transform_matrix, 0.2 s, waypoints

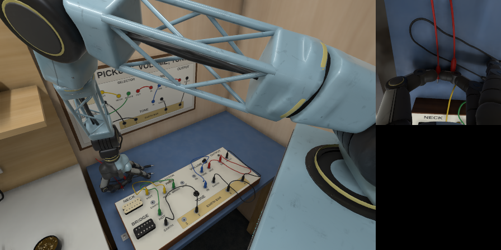R 705 44 4, 0 -3 -100, -30 -95 2, 2, tips 0 -14 157, 30 114 165, 0 11 159, -30 114 165. Base. Camera 182 341 724, 44 -68 -59, -84 -55 2
matrix: 0.954 -0.300 -0.003 0.705 -0.300 -0.954 -0.025 0.044 0.005 0.025 -1.000 0.004; gripper: 0.002; thumb: 0.000 -0.014 0.157; index: 0.030 0.114 0.165; middle: 0.000 0.011 0.159; ring: -0.030 0.114 0.165
base: 0.000 0.000 0.000

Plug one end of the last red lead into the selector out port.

matrix: 0.954 -0.299 0.005 0.705 -0.299 -0.954 0.009 0.046 0.002 -0.010 -1.000 0.017; gripper: 0.000; thumb: 0.000 0.002 0.147; index: 0.030 0.104 0.172; middle: 0.000 -0.015 0.141; ring: -0.030 0.104 0.171
base: 0.000 0.000 0.001
